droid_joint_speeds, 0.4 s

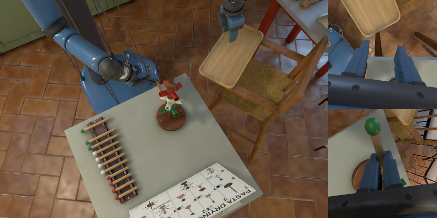R joints 11 -10 113 36 -82 36, 458 -158 960, 42 52 -75, 56 50 66, 10. L joints -12 36 77 -5 -108 -120, 642 117 1053, 11 7 -99, 76 -65 4, 44. Torso joints 792. Base. Camera 764 -556 1859, -21 31 -93, 86 50 -3

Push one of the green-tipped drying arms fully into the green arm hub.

[0.01, 0.04, -0.06, 0.02, 0.01, 0.00, 0.92, 0.00, 0.00, 0.01, 0.00, 0.00, 0.00, 0.54, 0.000, 0.000, 0.000, 0.000]
